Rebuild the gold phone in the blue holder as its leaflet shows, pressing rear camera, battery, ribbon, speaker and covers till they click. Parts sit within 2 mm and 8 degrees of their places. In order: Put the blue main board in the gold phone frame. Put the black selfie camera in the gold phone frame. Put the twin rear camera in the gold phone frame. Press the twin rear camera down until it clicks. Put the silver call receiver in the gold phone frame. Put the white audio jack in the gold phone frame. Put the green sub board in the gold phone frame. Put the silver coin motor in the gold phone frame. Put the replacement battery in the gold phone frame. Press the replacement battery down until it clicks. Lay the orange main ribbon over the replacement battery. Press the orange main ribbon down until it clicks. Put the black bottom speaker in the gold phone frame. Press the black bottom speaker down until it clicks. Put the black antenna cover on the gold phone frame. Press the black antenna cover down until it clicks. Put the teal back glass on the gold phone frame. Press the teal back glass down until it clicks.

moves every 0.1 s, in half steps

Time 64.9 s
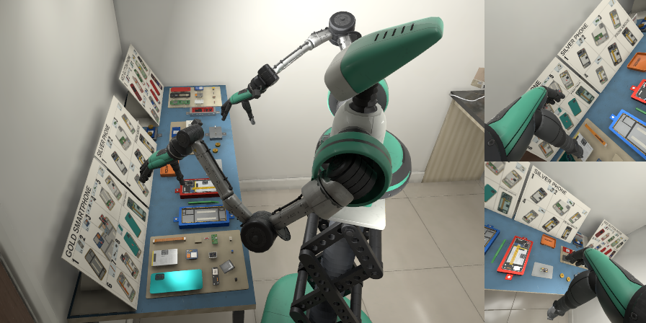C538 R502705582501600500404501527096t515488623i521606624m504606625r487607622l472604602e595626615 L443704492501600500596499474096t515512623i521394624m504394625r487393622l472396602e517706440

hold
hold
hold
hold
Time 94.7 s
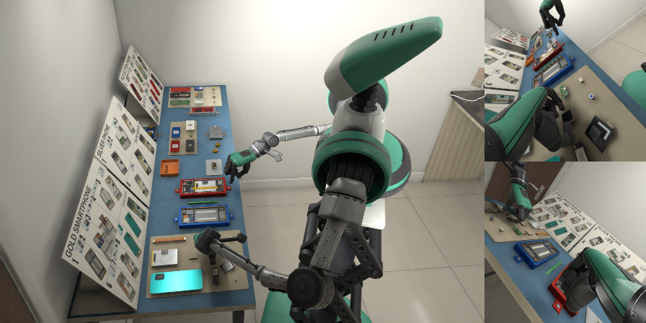C538 R496753547463590478421457457000t521544580i518548625m506544574r490540566l478539559e612713593 L481768468501600500515499401014t517474606i517433607m507456573r490460565l479461559e544704393

Lt500501500i500501500m500500501r500500501l500500501
L500502500t500499500i500503500m500500499r500499499l500500499
Lt500499501i500501501m500500501r500500501l500500501
Lt500496501i500504501
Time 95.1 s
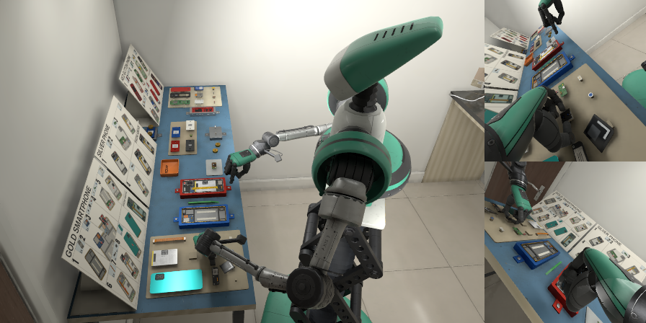C538 R496753547463590478421457457000t521544580i518548625m506544574r490540566l478539559e612713593 L481769468501600500515499401012t517473606i517435608m507457573r490460565l479461559e544704393

Lt501496501i501504501
Lt501496500i501505500
Lt500499499i500502499
Lt500498498i500503498m500500497r500500498l500500498
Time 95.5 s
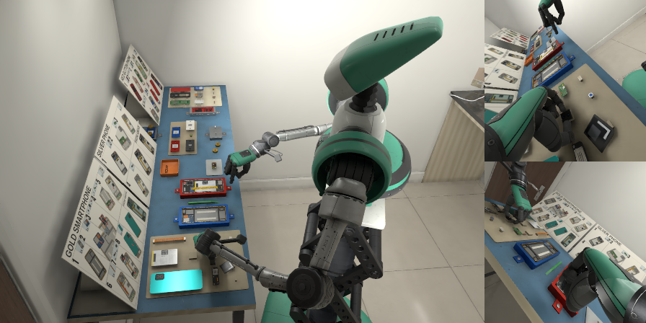C538 R496753547463590478421457457000t521544580i518548625m506544574r490540566l478539559e612713593 L481769468501600500515499401010t517472607i518437609m507456574r490460566l479461560e544704393

Lr500500497
Lt501496499i501504498m500500497l501500497
Lt500497499m500500497r500500497
Lm500500497l501500498
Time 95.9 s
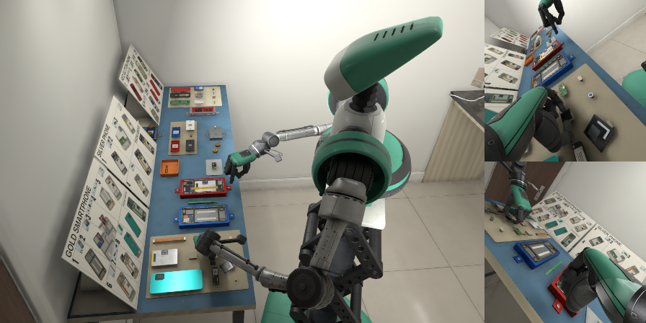C538 R496753547463590478421457457000t521544580i518548625m506544574r490540566l478539559e612713593 L481769468501600500515499401010t517471607i518436608m507456570r491460563l479461557e544704393

hold
L500498500m500500498r499499498l500499498
L500486500
L498472506
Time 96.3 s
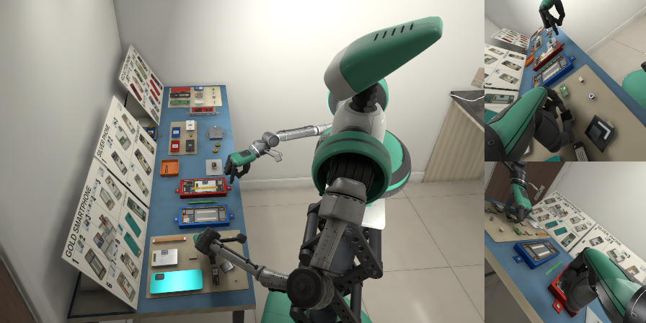C538 R496753547463590478421457457000t521544580i518548625m506544574r490540566l478539559e612713593 L481767468501600500515499401010t517471607i518437608m507456567r490459560l479460555e544704393

L487468530
L471474558500502497500
L460484578501502496500
L456492587501502496500
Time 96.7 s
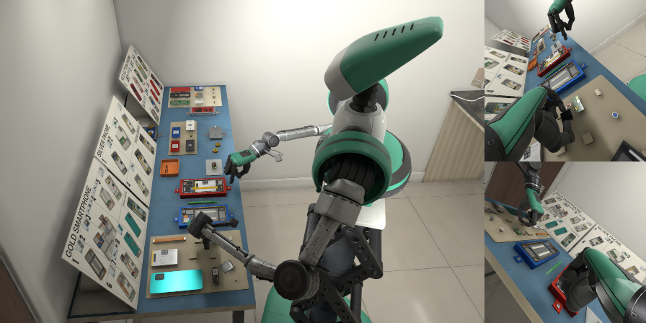C538 R496753547463590478421457457000t521544580i518548625m506544574r490540566l478539559e612713593 L475763478503600500514499401010t517471607i518437608m507456567r490459560l479460554e537707401

L456498590501502496500
L457498588501500496500
L456496587501500496500
L456496587501500496500
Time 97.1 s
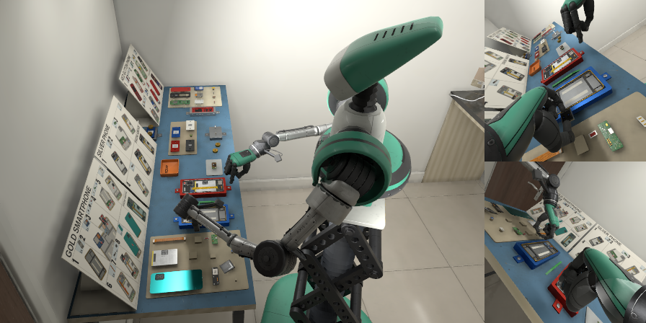C538 R496753547463590478421457457000t521544580i518548625m506544574r490540566l478539559e612713593 L465763500508600500513499401010t517471607i518437608m507456567r490459560l479460554e526710420

L459498587502500497500
L462500579502502497500
L470502562
L480506543
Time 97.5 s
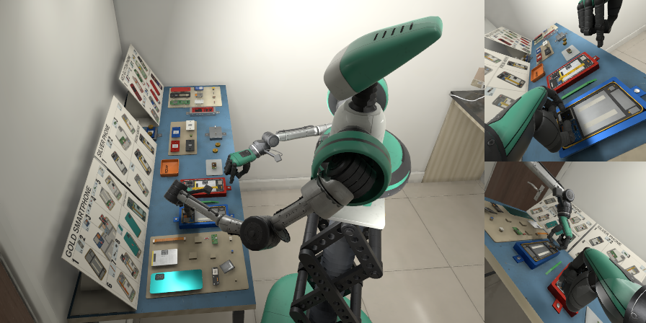C538 R496753547463590478421457457000t521544580i518548625m506544574r490540566l478539559e612713593 L457763516511599501512499401010t517471607i518437608m507456567r490459560l479460554e517706439

L489510521
L495510506
L497508500
hold
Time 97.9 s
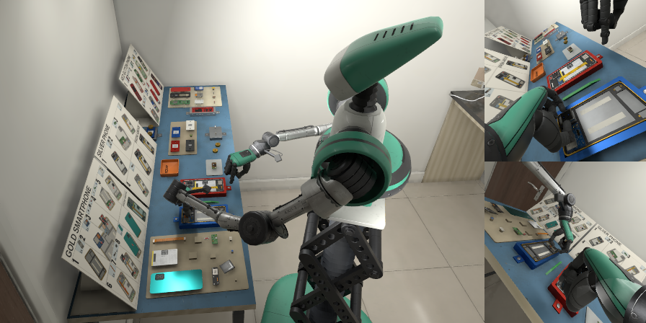C538 R496753547463590478421457457000t521544580i518548625m506544574r490540566l478539559e612713593 L456765518510599501512500401010t517471607i518437608m507456567r490459560l479460554e516705443

hold
hold
hold
L501504498499500502500
L500508500498500503500
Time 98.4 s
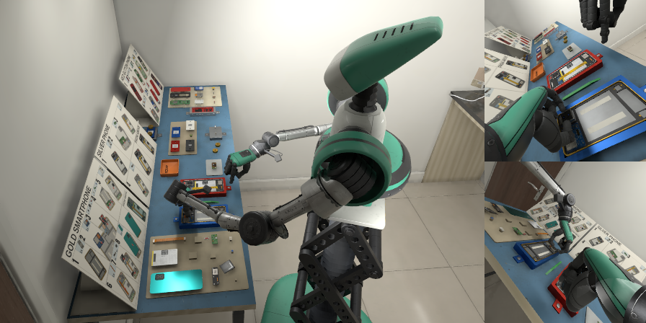C538 R496753547463590478421457457000t521544580i518548625m506544574r490540566l478539559e612713593 L456766517510600500512499401010t517471607i518437608m507456567r490459560l479460554e516706443

L500510500496500502500
L500506503
L502504501499500502500
hold
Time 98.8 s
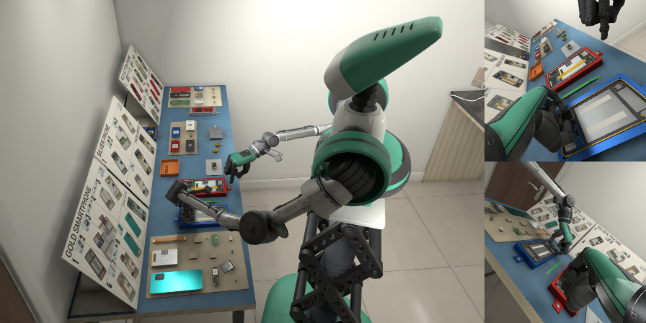C538 R496753547463590478421457457000t521544580i518548625m506544574r490540566l478539559e612713593 L456767518509600499512498401010t517471607i518437608m507456567r490459560l479460554e517706444

hold
hold
L498498499
L497496500
L497498500
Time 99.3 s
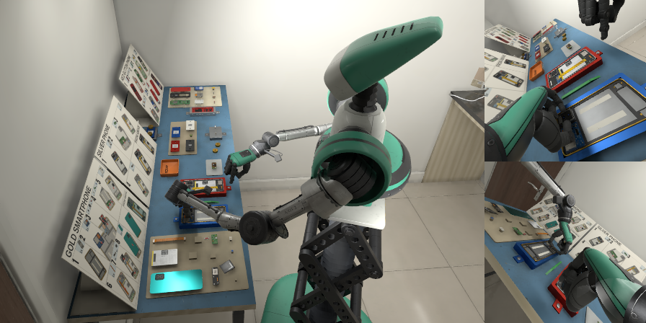C538 R496753547463590478421457457000t521544580i518548625m506544574r490540566l478539559e612713593 L456767518508600499512498401010t517471607i518437608m507456567r490459560l479460554e516706444

L500502500
hold
hold
hold
Lt500498499i500502499
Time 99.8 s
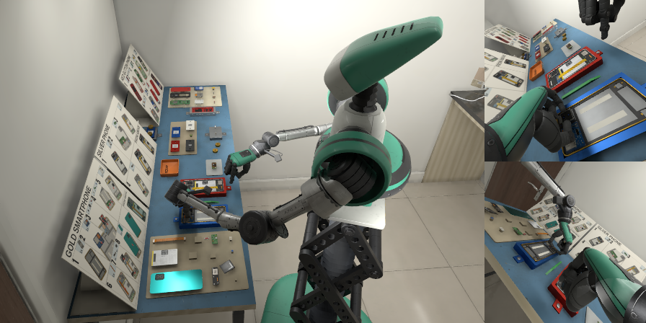C538 R496753547463590478421457457000t521544580i518548625m506544574r490540566l478539559e612713593 L456767518508600499512498401010t517471607i518437608m507456567r490459560l479460554e516706444

Lt500499500i500501500
Lt500501500i500499500
Lt500502500i500498500
Lt500503500i500497500
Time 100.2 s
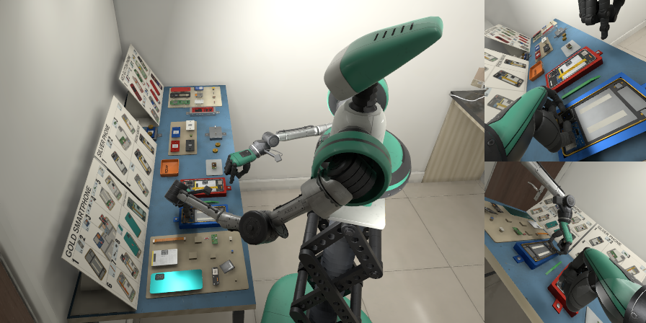C538 R496753547463590478421457457000t521544580i518548625m506544574r490540566l478539559e612713593 L456767518508600499512498401012t517473607i518436608m507456567r490459560l479460554e517706444

Lt500504500i500496500
Lt500502500i500496500
hold
L501492498i499497500
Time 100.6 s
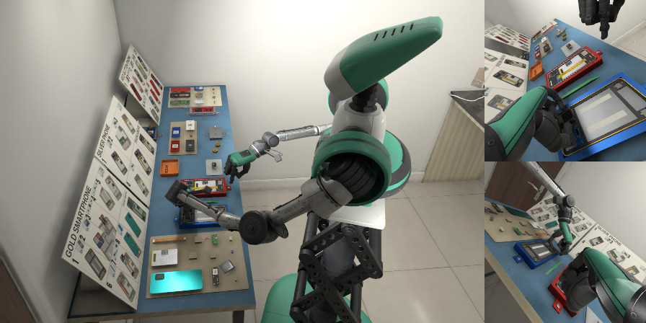C538 R496753547463590478421457457000t521544580i518548625m506544574r490540566l478539559e612713593 L456767518508600499512498401016t517475607i518432608m507456567r490459560l479460554e517706444

L504480495i499499500m500500501r500500501l500500501
L514476478500498500500m500500504r500500502l500500502
L529482452500494503500t500500499i500501500m500500505r500499503l500500503
R495498494 L542490429501490506500t500494499i501505500m499500506r500501505l501501504
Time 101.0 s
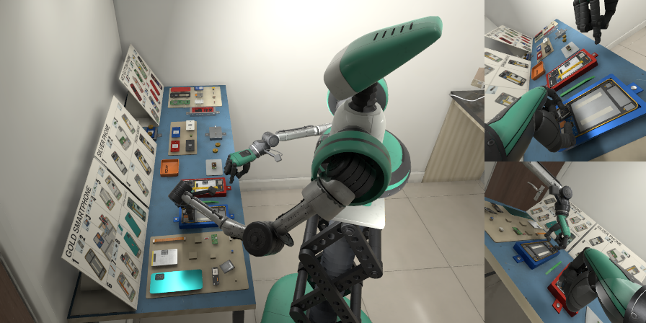C538 R496753547463590478421457457000t521544580i518548625m506544574r490540566l478539559e612713593 L459763513507600499514498401017t517475607i517431608m507457571r490459562l478460556e519708435

R484500485498500499500 L548494421501490506500t500495500r500501504
R464502472498498496500 L549498419499490504500t500496500i500505500m500500502
R440502459500498493500 L547502423500488503500i500503500l500500501
R427502451499500492500 L541504433500490503500t500499500
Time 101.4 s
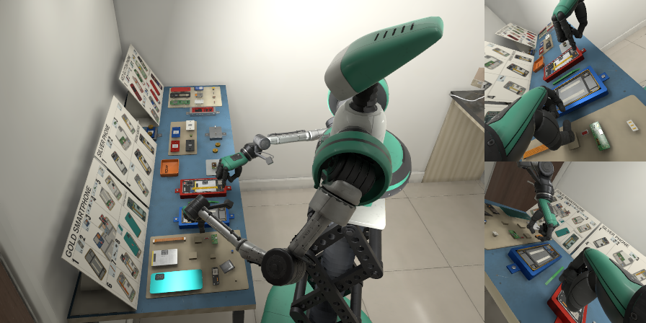C538 R486754540466591477420459457000t521544580i518548625m506544574r490540566l478539559e603718589 L470763494502600499523499403008t517470607i518436608m506457574r490460566l479461560e531711414

R421504445499500492500 L531506450500494503500t500501500
R418504442499498492500 L519510469500496500500t500499499i501504499m500500499r500500499l500500499
R417502441497498490500 L508516486500498500500t500499500i500501500m499500500r500499500l501500500
R420506443499500492500 L501512496t500498499i500502499
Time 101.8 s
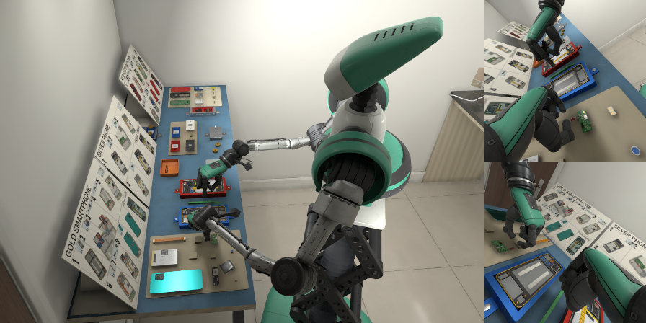C538 R471755528473593475418464456000t521544580i518548625m506544574r490540566l478539559e583721577 L474765488501600500526500403006t517469606i518439608m506457574r490460565l479461559e536710406

R425510447500500493500 L500506500t500499500i499498500m500500501r500500501
R442516458499500494500 Li500499500
R467522474e462490484
R487526490e483492502
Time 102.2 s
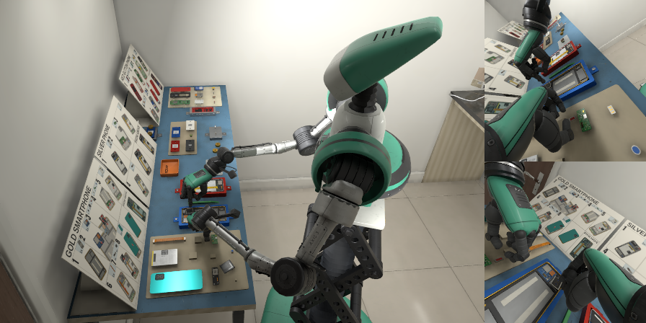C538 R458759519477594475416468456000t521544580i518548625m506544574r490540566l478539559e569719569 L474766488501600500526499403006t517468606i518438608m506457575r490460566l479461560e537710407

R497520500
R499510502
R500506500
hold
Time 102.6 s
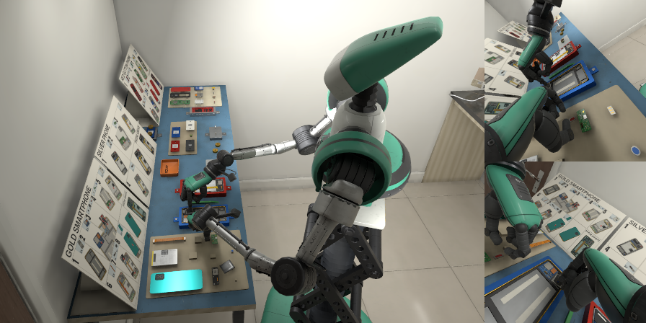C538 R458762519476594475416467456000t521544580i518548625m506544574r490540566l478539559e568719570 L474765488501600500526499403006t517468606i518438608m506457575r490460566l479461560e537710407

hold
hold
R502508501
R502514501
R500516500
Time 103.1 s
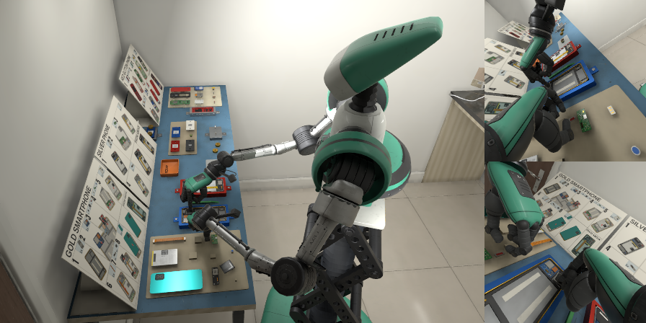C538 R458763519476594475416467456000t521544580i518548625m506544574r490540566l478539559e568719569 L474765488501600500526499403006t517468606i518438608m506457575r490460566l479461560e537710407

R500516500
R503522500
R503528500i499501500
R502530501
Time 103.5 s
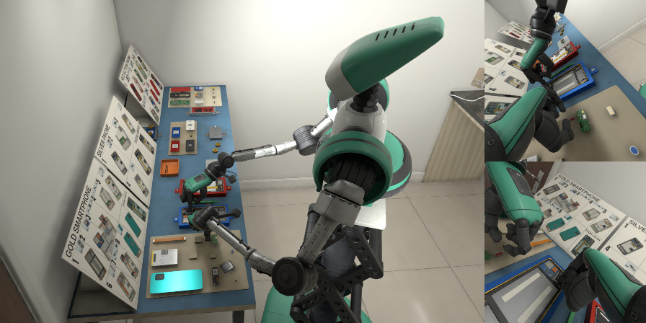C538 R458763519475593474417465457000t521544580i518547624m506544574r490540566l478539559e568719569 L474765488501600500526500403006t517468606i518438608m506457575r490460566l479461560e537710407

R502530501i499502501
Ri500501501
R503528502i499503501
R503518502i499503501
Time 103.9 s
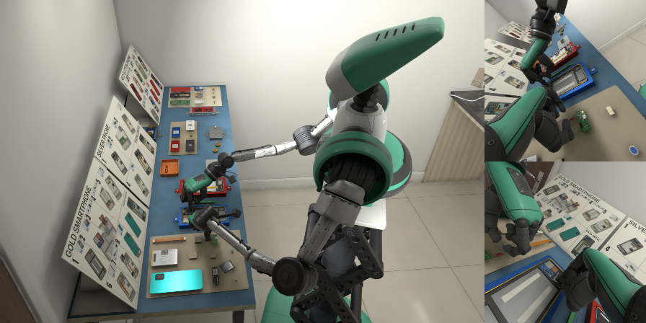C538 R458763519474593474417465456000t521544580i517546624m506544574r490540566l478539559e568719569 L474765488501600500526500403006t517468606i518438608m506457575r490460566l479461560e537710407

R502502501
R500482500i499503501
R500464500 L498500499
R502468501i500499500
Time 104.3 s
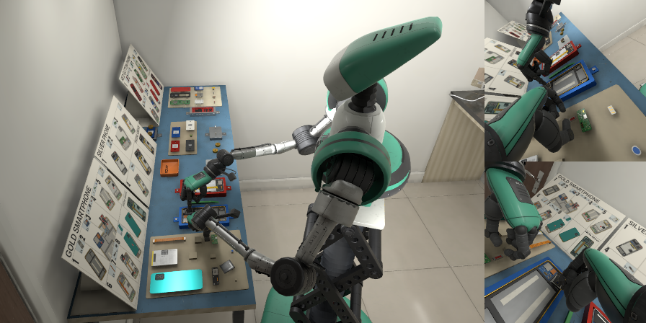C538 R458761519476594475416467456000t521544580i517550625m506544574r490540566l478539559e568719570 L474766488501600500526499403006t517468606i518438608m506457575r490460566l479461560e537710406

hold
hold
hold
hold
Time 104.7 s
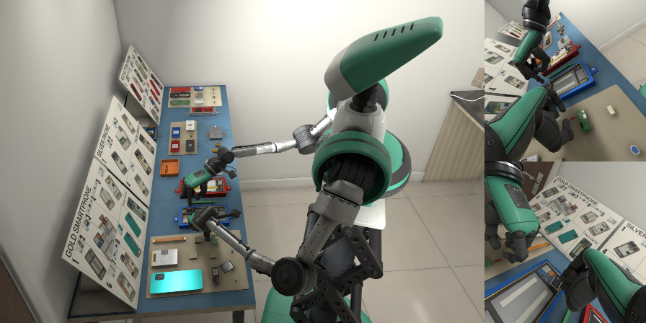C538 R458758519476594475416467456000t521544580i517548625m506544574r490540566l478539559e568719570 L474765488501600500526499403006t517468606i518438608m506457575r490460566l479461560e537710406

R519498522500498503500
R541494544501496506500
R558492562500494507500
R566490568500492507500
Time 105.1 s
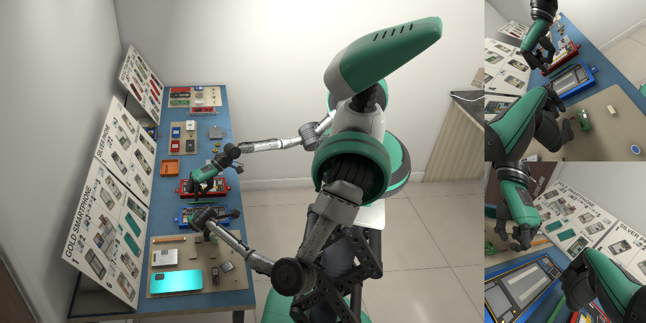C538 R466757527474593475419465454000t521544580i517548625m506544574r490540566l478539559e577719578 L474765488501600500526499403006t517468606i518438608m506457575r490460566l479461560e537710406

R568492572500492507500
R568492572501492506500
R568492572501492506500
R568492572501492508500
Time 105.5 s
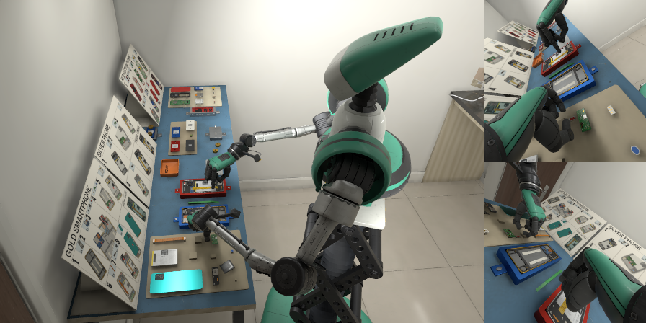C538 R480755543470592474423461449000t521544580i517548625m506544574r490540566l478539559e592714593 L474765488501600500526499403006t517468606i518438608m506457575r490460566l479461560e537710406

R565492570500494507500
R557494564501494506500
R543496548499494504500
R528496532 L500500500
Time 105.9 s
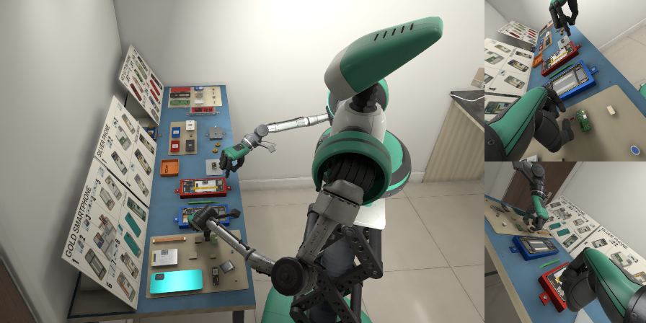C538 R493754556466590473428457446000t521544580i517548625m506544574r490540566l478539559e605707602 L474765488501600500526499403006t517468606i518438608m506457575r490460566l479461560e537710406

R515498517500498500500
hold
hold
hold
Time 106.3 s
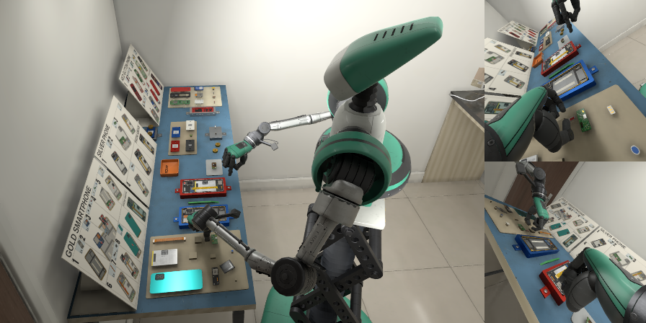C538 R494753558466590472428457446000t521544580i517548625m506544574r490540566l478539559e607706603 L474765488501600500526499403006t517468606i518438608m506457575r490460566l479461560e537710406

R490500487500502500500
R475502471500504497500
R456502449499506494500
R442502431499506492500
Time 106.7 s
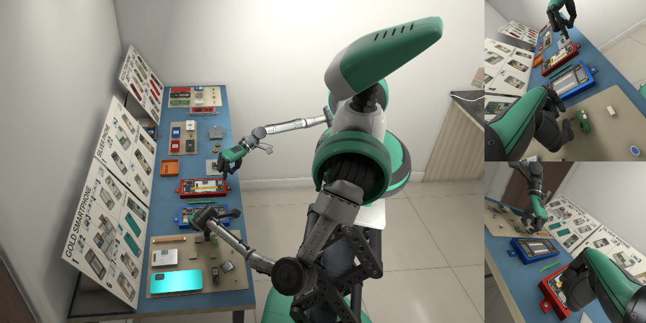C538 R489754552468591473426458448000t521544580i517548625m506544574r490540566l478539559e601709600 L474765488501600500526499403006t517468606i518438608m506457575r490460566l479461560e537710406

R434502422499508492500
R431502419500510490500e428544432
R431502416500510490500
R431502416500508493500
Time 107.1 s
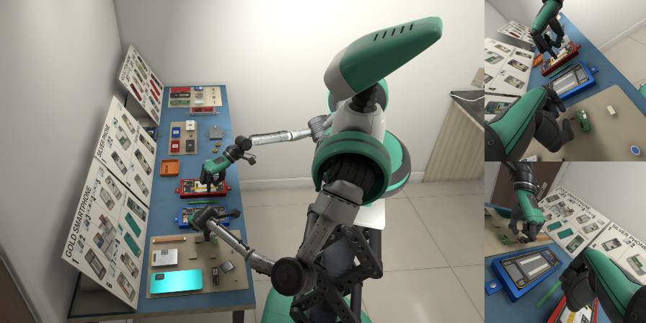C538 R473755532474593474419464453000t521544580i517548625m506544574r490540566l478539559e585717587 L474765488501600500526499403006t517468606i518438608m506457575r490460566l479461560e537710406

R434506419500508493500
R439510425499508494500
R456520446500504497500
R475526471
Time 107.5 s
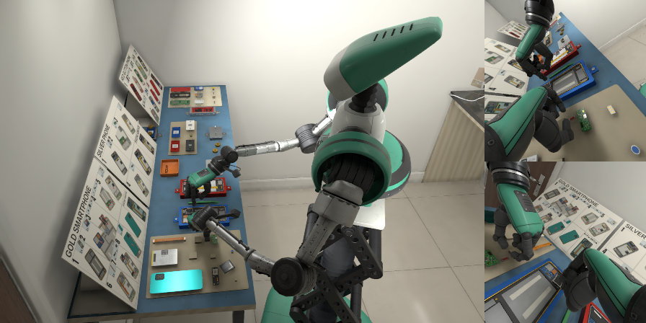C538 R461758519477594475416467456000t521544580i517548625m506544574r490540566l478539559e571719573 L474766488501600500526499403006t517468606i518438608m506457575r490460566l479461560e537710406

R491524488
R501520498
R502516501500502500500
R500512500
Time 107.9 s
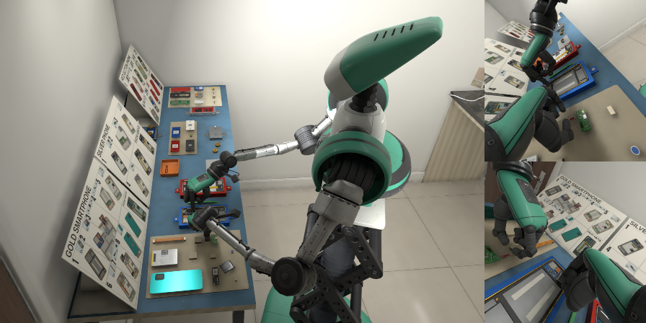C538 R461762518476594475416467456000t521544580i517548625m506544574r490540566l478539559e570720571 L474765488501600500526499403006t517468606i518438608m506457575r490460566l479461560e537710406

R500508500
R502508501
hold
Ri500499500
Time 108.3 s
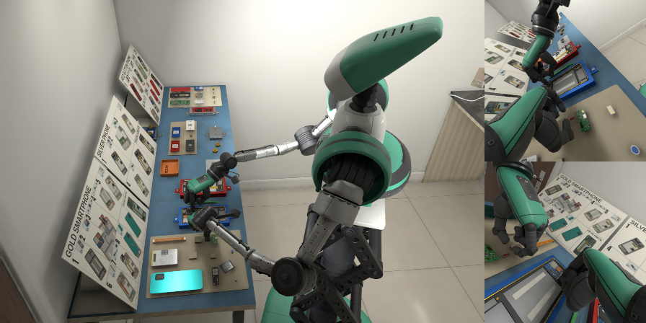C538 R461763518476594475416467457000t521544580i517548625m506544574r490540566l478539559e570720570 L474765488501600500526499403006t517468606i518438608m506457575r490460566l479461560e537710406

R500504500
R498504499i500499500
R497504498
hold
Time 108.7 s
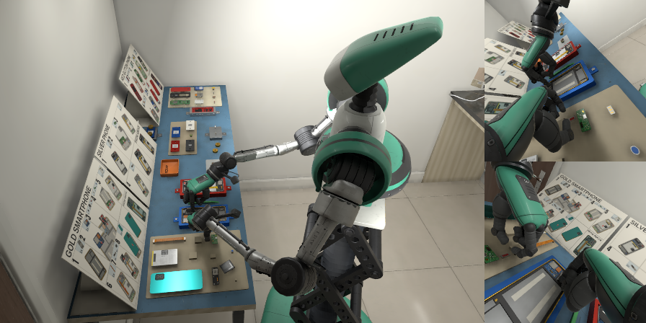C538 R460763517476594475416467457000t521544580i517547624m506544574r490540566l478539559e570720570 L474765488501600500526499403006t517468606i518438608m506457575r490460566l479461560e537710406

R501504498
R501502498
R501496498
R499488502
R490486507i500501500
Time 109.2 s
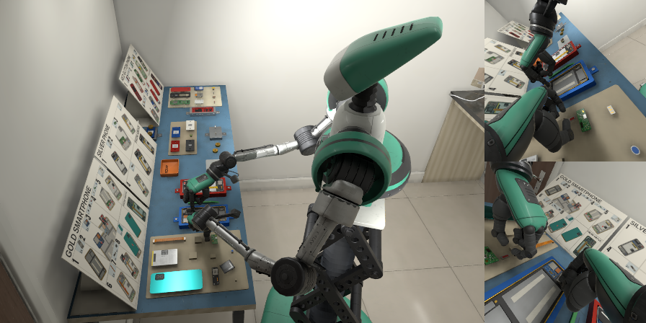C538 R460762518476594475416467456000t521544580i517547624m506544574r490540566l478539559e570720570 L474766488501600500526499403006t517468606i518438608m506457575r490460566l479461560e537710406

R483490512
R487496510
Ri500499500
Ri500498499
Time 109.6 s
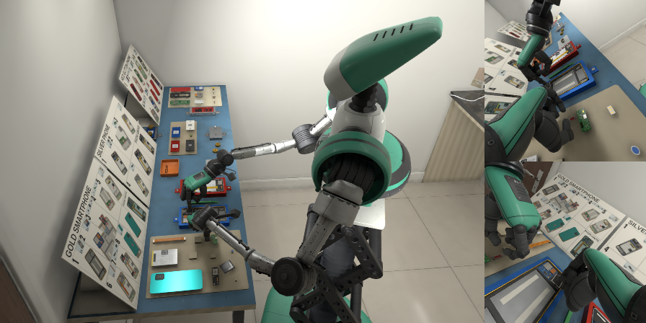C538 R458761519476594475416467456000t521544580i517548624m506544574r490540566l478539559e568718571 L474765488501600500526499403006t517468606i518438608m506457575r490460566l479461560e537710406

Ri500499500
Ri500501500
hold
R501500498
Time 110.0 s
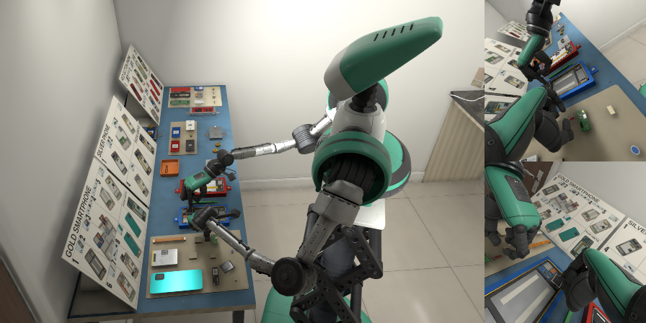C538 R458761519476594475416467456000t521544580i518546624m506544574r490540566l478539559e568718571 L474765488501600500526499403006t517468606i518438608m506457575r490460566l479461560e537710406

R507502490
R511504483i500502501
R508506486
R504508495
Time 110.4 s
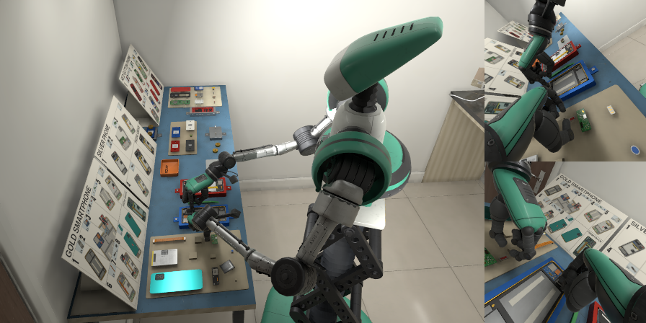C538 R459762517476594475416467456000t521544580i518547624m506544574r490540566l478539559e569719570 L474765488501600500526499403006t517468606i518438608m506457575r490460566l479461560e537710406

R501510498
R500508500
R500504500i499501500
hold
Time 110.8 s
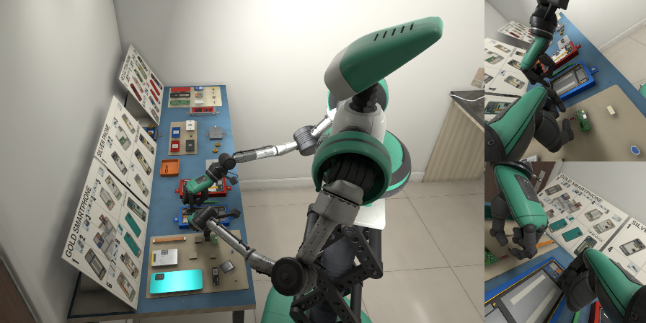C538 R460763517476594475416467457000t521544580i517547624m506544574r490540566l478539559e569719569 L474765488501600500526499403006t517468606i518438608m506457575r490460566l479461560e537710406

hold
R498502499i499502501
R500502497
R500504497
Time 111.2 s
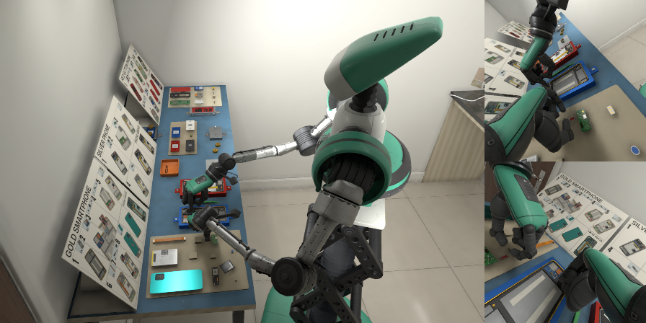C538 R459763516476594475416467457000t521544580i517546624m506544574r490540566l478539559e569719569 L474765488501600500526499403006t517468606i518438608m506457575r490460566l479461560e537710406

R500504497i499503501
hold
hold
R500498497501498498500i499503501
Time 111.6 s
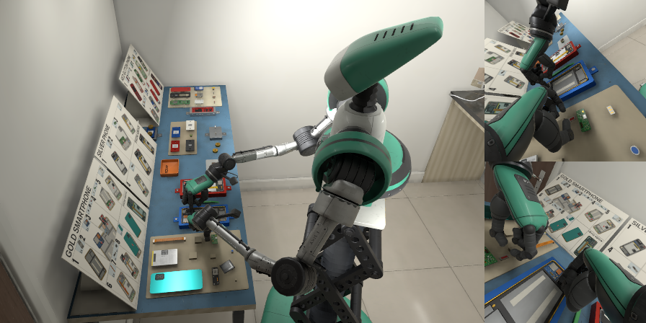C538 R459763516476594475416467456000t521544580i517547624m506544574r490540566l478539559e569719569 L474765488501600500526499403006t517468606i518438608m506457575r490460566l479461560e537710406

R500492500
R496490505
R495492509i500499500
R496496512
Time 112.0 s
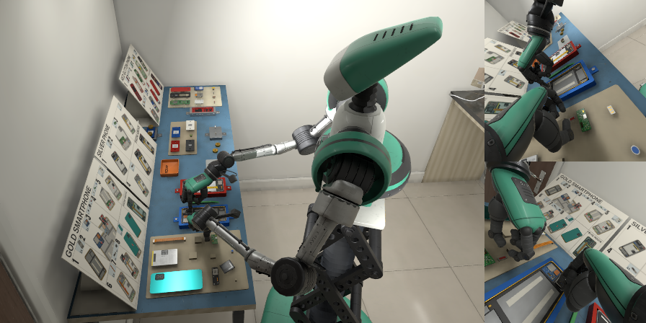C538 R459762517477594476416468456000t521544580i517549625m506544574r490540566l478539559e568719570 L474765488501600500526499403006t517468606i518438608m506457575r490460566l479461560e537710406

R495500514
R495500509i500499500
hold
hold
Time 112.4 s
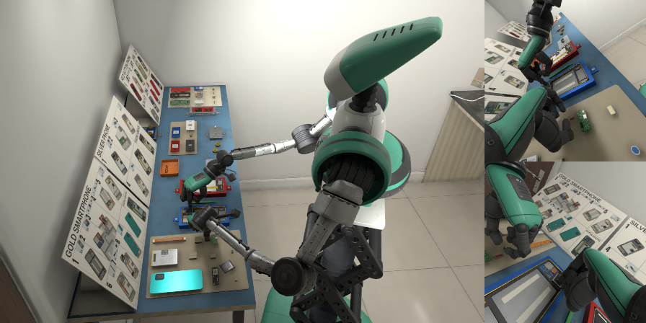C538 R458762519477594476416468456000t521544580i517548624m506544574r490540566l478539559e567718571 L474765488501600500526499403006t517468606i518438608m506457575r490460566l479461560e537710406

hold
R510498497
R517498498
R514504498
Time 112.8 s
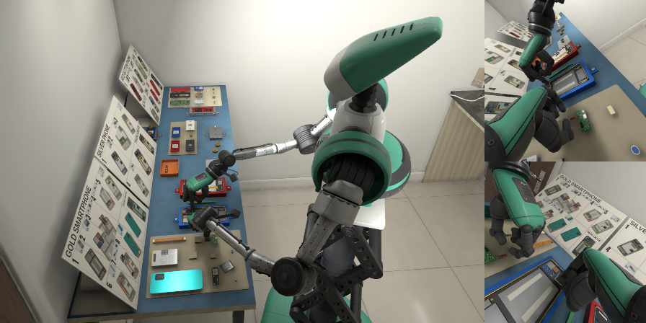C538 R460762519477594476416468456000t521544580i517547624m506544574r490540566l478539559e569719571 L474765488501600500526499403006t517468606i518438608m506457575r490460566l479461560e537710406

R504508498
R500510500
R500508500
hold
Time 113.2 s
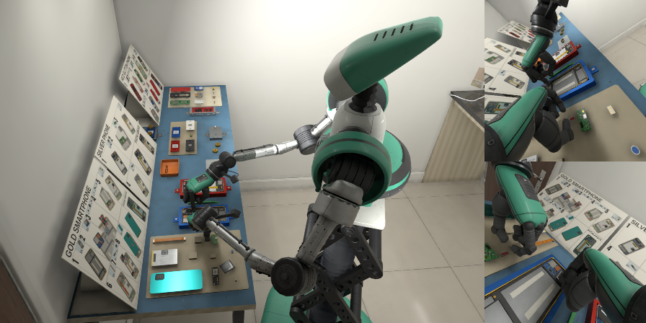C538 R460763518477594476416468456000t521544580i517546624m506544574r490540566l478539559e569719571 L474765488501600500526499403006t517468606i518438608m506457575r490460566l479461560e537710406

hold
R500504497i500502501
hold
R498504496
R498502496
